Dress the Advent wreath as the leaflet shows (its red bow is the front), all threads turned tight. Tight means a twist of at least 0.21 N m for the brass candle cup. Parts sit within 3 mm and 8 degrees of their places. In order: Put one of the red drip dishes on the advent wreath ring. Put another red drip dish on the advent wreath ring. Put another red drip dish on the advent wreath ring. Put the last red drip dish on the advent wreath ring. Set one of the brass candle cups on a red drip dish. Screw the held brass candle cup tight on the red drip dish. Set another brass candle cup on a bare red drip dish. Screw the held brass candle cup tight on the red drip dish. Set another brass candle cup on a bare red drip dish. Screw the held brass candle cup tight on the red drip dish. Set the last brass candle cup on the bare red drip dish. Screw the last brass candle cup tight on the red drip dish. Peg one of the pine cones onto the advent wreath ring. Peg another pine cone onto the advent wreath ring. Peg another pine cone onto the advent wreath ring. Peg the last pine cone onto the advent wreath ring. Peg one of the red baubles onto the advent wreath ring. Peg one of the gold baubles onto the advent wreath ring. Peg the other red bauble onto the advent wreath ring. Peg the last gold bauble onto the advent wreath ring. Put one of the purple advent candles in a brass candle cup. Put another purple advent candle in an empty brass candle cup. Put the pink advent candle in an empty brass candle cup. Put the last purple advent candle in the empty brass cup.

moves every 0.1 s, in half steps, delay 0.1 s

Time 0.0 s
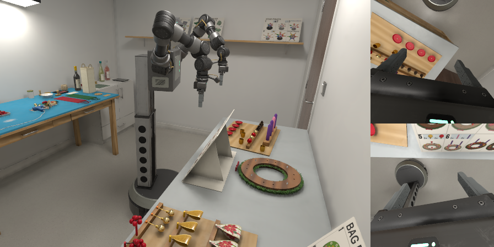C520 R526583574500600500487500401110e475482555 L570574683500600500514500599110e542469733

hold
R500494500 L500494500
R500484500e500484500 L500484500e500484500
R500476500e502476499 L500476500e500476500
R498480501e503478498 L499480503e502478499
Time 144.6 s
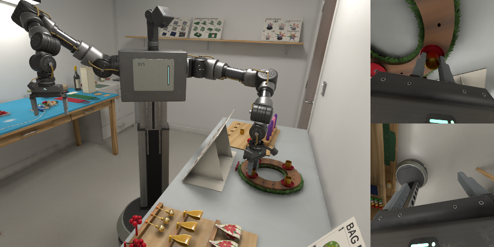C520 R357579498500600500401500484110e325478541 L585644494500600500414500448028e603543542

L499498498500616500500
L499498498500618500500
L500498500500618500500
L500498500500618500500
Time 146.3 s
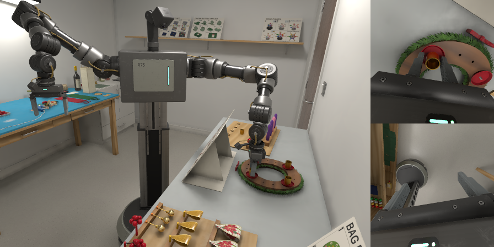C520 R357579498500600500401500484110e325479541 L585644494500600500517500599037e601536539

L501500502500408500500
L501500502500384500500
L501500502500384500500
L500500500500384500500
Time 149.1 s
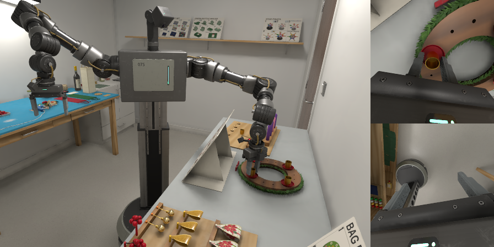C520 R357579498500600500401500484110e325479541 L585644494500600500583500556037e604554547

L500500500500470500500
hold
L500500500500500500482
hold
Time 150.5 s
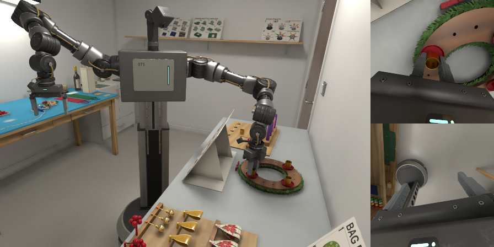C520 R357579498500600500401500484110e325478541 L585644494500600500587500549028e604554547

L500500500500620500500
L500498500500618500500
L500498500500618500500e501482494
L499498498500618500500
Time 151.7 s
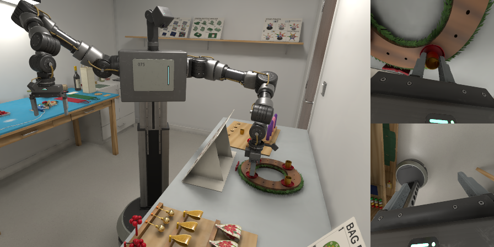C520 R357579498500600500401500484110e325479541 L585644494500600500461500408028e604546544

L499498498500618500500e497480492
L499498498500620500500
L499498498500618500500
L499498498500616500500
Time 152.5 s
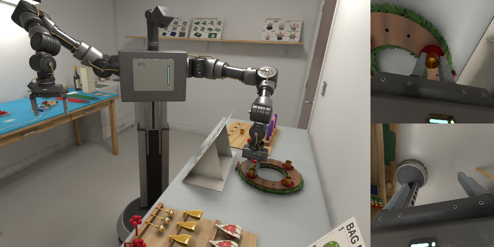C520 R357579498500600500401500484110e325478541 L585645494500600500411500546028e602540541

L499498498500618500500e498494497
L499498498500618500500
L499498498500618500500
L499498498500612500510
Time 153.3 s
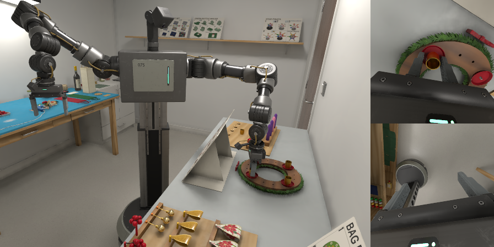C520 R357580497500600500401500484110e325479541 L585644494500600500517500599037e601536539

hold
hold
L500500500500458500500
L500500500500418500500
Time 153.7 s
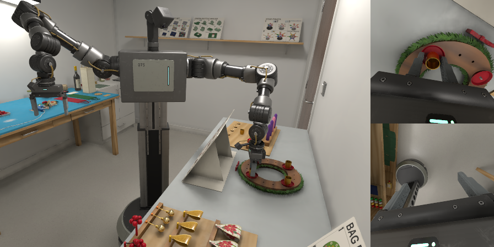C520 R357579498500600500401500484110e325479541 L585644494500600500515500599037e601536539

L501500502500394500500
L501500502500392500500
L501500502500394500500
L500500500500396500500e503510508
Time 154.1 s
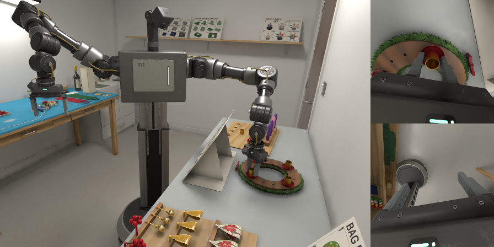C520 R357579498500600500401500484110e325479541 L585644494500600500445500584037e602539541

L500500500500396500500
L500500500500394500500
L500500500500394500500
L500498500500392500500
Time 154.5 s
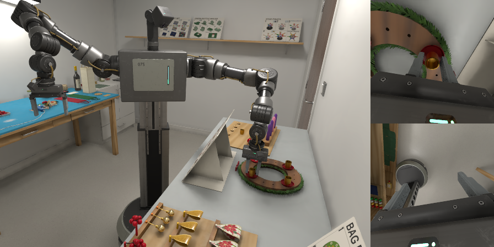C520 R357580497500600500401500484110e325478541 L585644494500600500403500526037e603542542

L501500502500392500500
L500500500500394500500e500508500
L498500501500394500500
L499498498500396500500
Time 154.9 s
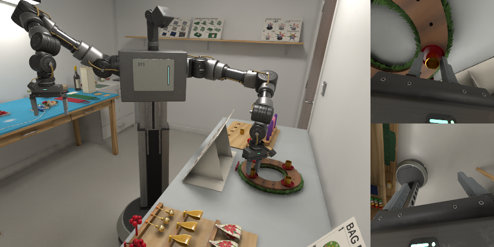C520 R357579498500600500401500484110e325478541 L585644494500600500412500453037e604545544

L500500500502394499500
L500500500502392499500
L500500500500394500500
L500500500500400500500
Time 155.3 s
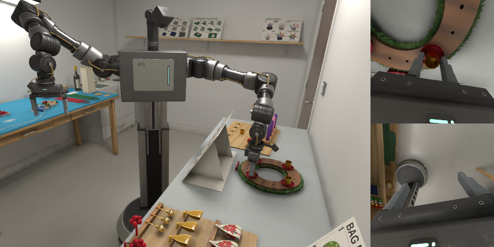C520 R357579498500600500401500484110e325478541 L585644494500600500477500403037e604548545

L500500500500436500500
L498500501500474500500
L500500500
L500500500500500500482
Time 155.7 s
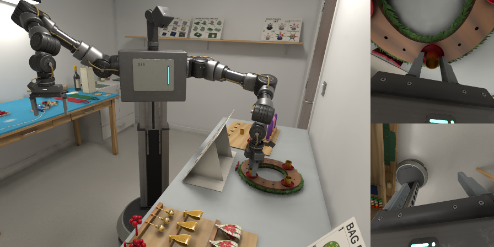C520 R357579498500600500401500484110e325478541 L585644494500600500505500400037e604550545

hold
hold
hold
hold
hold
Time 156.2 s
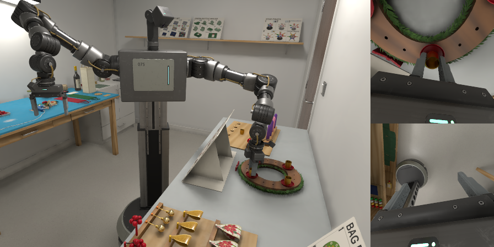C520 R357579498500600500401500484110e325478541 L585644494500600500505500400028e604550545

L500500500500508500500
L500500500500542500500e500488497
L500500500500580500500
L500500500500602500500
L500500500500604500500
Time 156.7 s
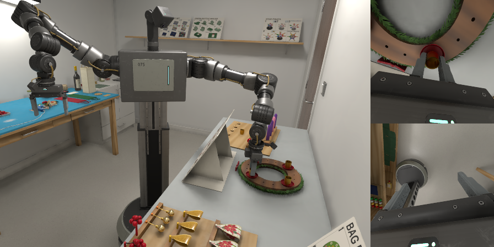C520 R357580498500600500401500484110e325479541 L585644494500600500477500403028e604548545

L500500500500608500500
L499500498500608500500e498482494
L499500498500606500500
L499500498500606500500
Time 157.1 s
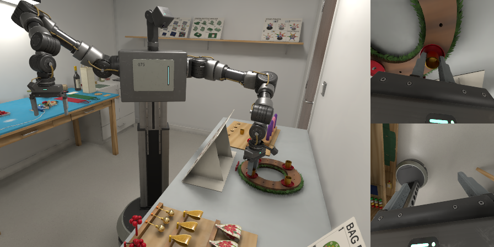C520 R357579498500600500401500484110e325479541 L585644494500600500418500443028e603546544

L499498498500606500500
L499498498500608500500
L499498498500608500500
L499498498500606500500e496482491
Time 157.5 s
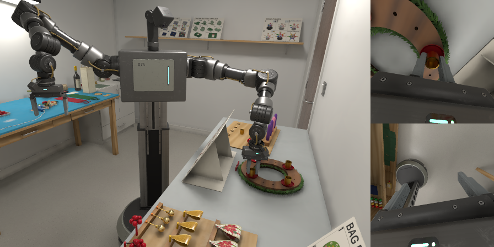C520 R357579498500600500401500484110e325479541 L585644494500600500401500514028e603543543

L499498498500606500500
L499498498500606500500
L499498498500608500500
L500498500500608500500
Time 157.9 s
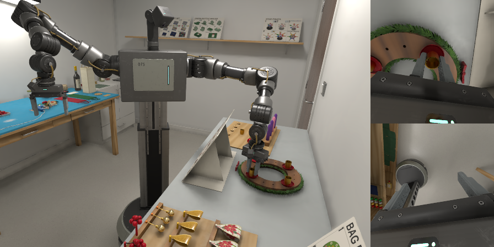C520 R357579498500600500401500484110e325478541 L585644494500600500436500577028e602540541

L503498500500608500500e494482489
L503498500500602500500
L503500500500566500500
L502500499500530500500
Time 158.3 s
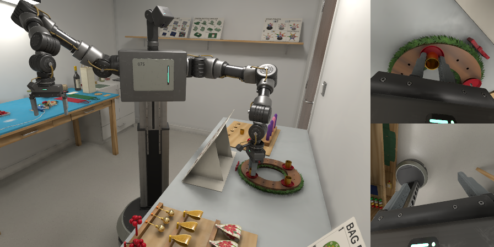C520 R357579498500600500401500484110e324478541 L585644494500600500504500600029e601537539

hold
hold
L500500500500500500510
L500500500500500500509
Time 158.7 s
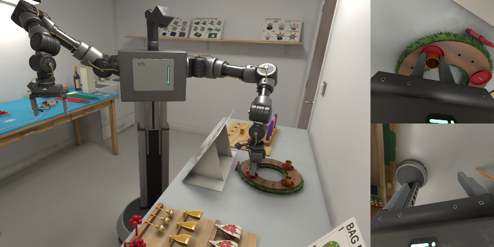C520 R357579498500600500401500484110e325478541 L585644494500600500516500599028e601536539

hold
hold
L500500500500494500500
L500500500500456500500
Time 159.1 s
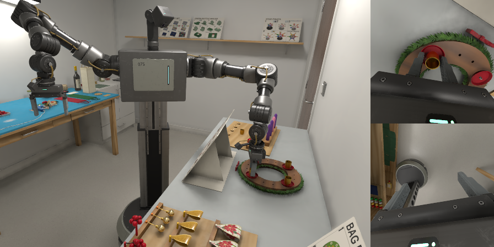C520 R357579497500600500401500484110e324478541 L585644494500600500517500599037e601536539

L500500500500416500500
L500500500500394500500
L500500500500390500500e504510509
L501500502500388500500
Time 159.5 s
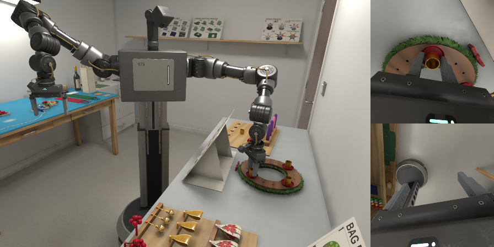C520 R357579498500600500401500484110e324478541 L585644494500600500460500592037e602539541

L500498500500388500500
L500500500500388500500
L500500500500388500500
L500500500500388500500
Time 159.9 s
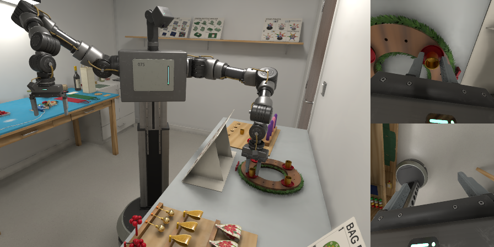C520 R357579498500600500401500484110e325479541 L585644494500600500411500545037e603542542

L500500500500390500500e502510506
L500500500500390500500
L500500500500390500500
L500500503500388500500
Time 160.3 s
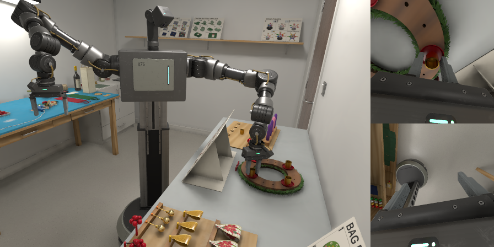C520 R357579498500600500401500484110e325478541 L585644494500600500405500469037e603544543

L500500500500388500500
L500500500500388500500e500510500
L500500500500396500500
L498500501500430500500
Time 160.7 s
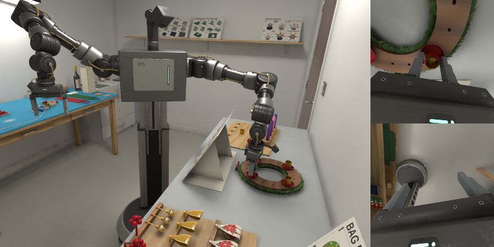C520 R357579498500600500401500484110e325478541 L585644494500600500454500411037e604547545

hold
L500500500
hold
hold
L500478500
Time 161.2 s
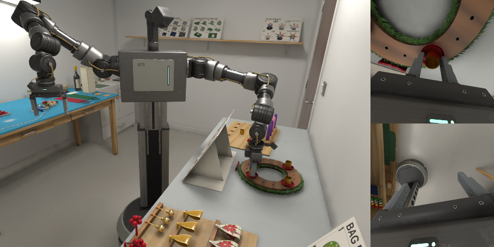C520 R357579498500600500401500484110e325479541 L585644494500600500483500401037e604548545

L502456506500498500500
L506446535500486500500
L511456572500474500500
L517474600501466502500
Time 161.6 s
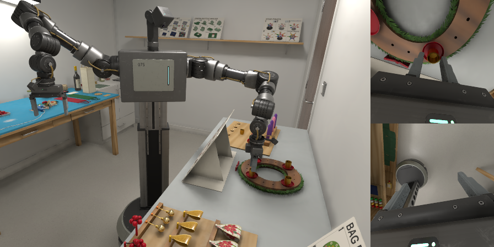C520 R357580497500600500401500484110e325479541 L585637496500600499487500401037e606545548

L519490613501462502507
L520500617501458502500
L518500616500458500500
L517500614500458500500
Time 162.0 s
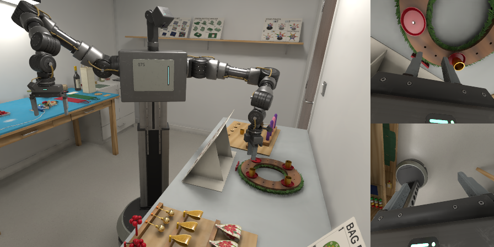C520 R357579498500600500401500484110e325479541 L589634518500600499513499401044e614543568

L517500614503460500500
L518500616503458500500
L520500615501458502500
L518500616500460500500
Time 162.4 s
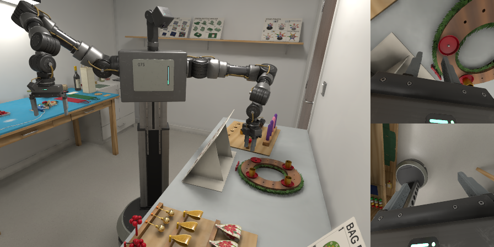C520 R357579498500600500401500484110e325479541 L592634541500600500541500409044e617540590

L518500616500460500500
Re500498500 L516500613500460500500e480472617
L517500614501460502500e472474617
L518500611501460502500
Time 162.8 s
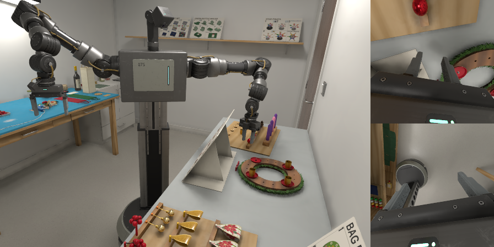C520 R357579498500600500401500484110e325479541 L596634565501600500566500425044e615534614

L520500615500458500500
L518500616500458500500
L518498616500460500500e440474607
L518498616500460500500
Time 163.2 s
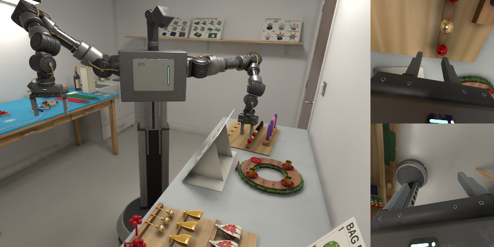C520 R357579498500600500401500484110e325478541 L600634588500600500585500447044e607528636

L518500616500458500500
L517500614500458500500
L519504613500458500500e428486578
L519510613500460500500e431498568
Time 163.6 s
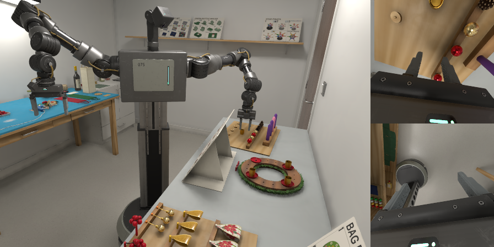C520 R357579498500600500401500484110e325478541 L603634611500600500596500473044e593523655

L517520607500460500500
L513536582500466500500
L508544548500474500500
L504532522502484499500
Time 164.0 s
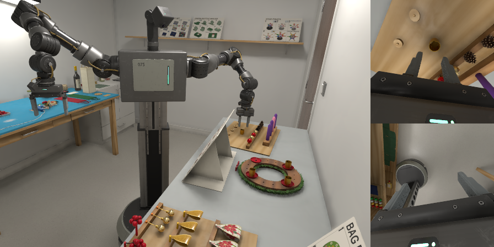C520 R357579498500600500401500484110e325478541 L607639633500600499600500502044e581526667

L502512506502494499500
hold
hold
hold
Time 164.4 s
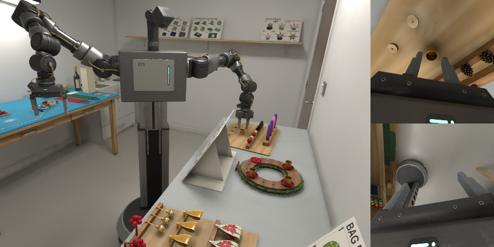C520 R357579497500600500401500484110e325478541 L607642634500600500600500507044e581527667

L498514501
L498528501
L500532500
L500524500
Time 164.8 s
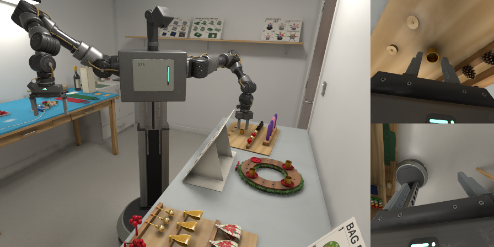C520 R357579498500600500401500484110e325478541 L607645635500600500600500507044e581529667

L498520501
L497516500
hold
hold
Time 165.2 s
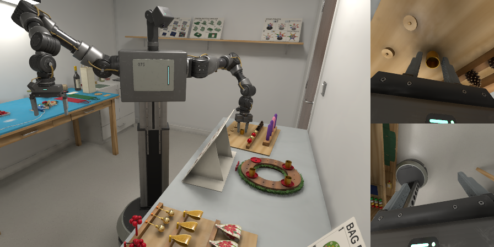C520 R357579498500600500401500484110e325478541 L607650635500600500600500507044e582533667

L503500500
L500500500500500500460
L500500500500500500460
L500500500500500500460
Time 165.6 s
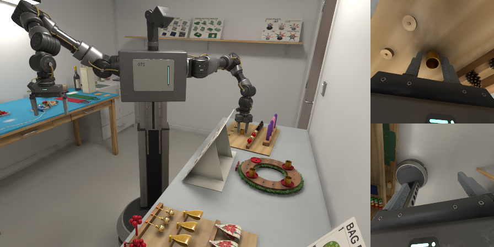C520 R357579498500600500401500484110e325478541 L607650635500600500600500507044e582533666

L500500500500500500469
L500500500
hold
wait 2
L500468493500496500500
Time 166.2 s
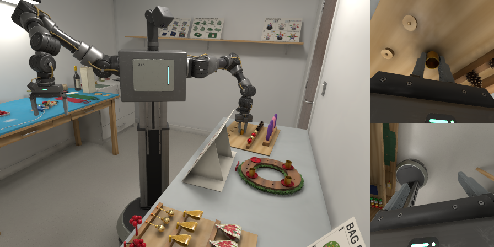C520 R357579498500600500401500484110e325478541 L607650635500600500600500507028e582533666

L500436483500490500500e494456502
L497420455500486500500e504450492
L494426428500482500500e522458476
L493442403501480502500e545476457
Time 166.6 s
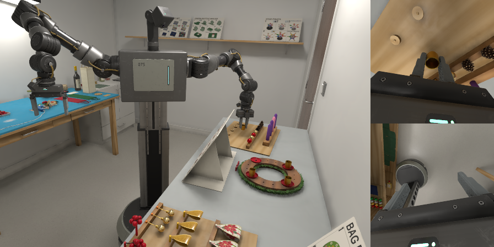C520 R357579498500600500401500484110e325478541 L607638629501600500599499514028e582526666

L495462392500480503500
L494478385498480501500
L494486385500480500500
L493492383500478500500e570520416
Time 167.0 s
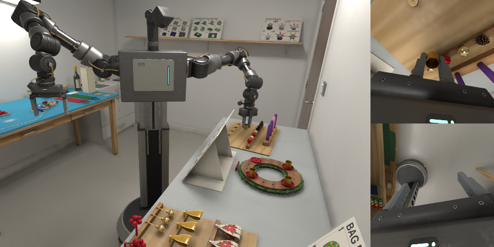C520 R357579498500600500401500484110e325478541 L605630607500600500596500528028e592523656

L493496383500478500500e567530408
L492498384500480500500e560532406
L493500383500480500500
L494500385500480500500
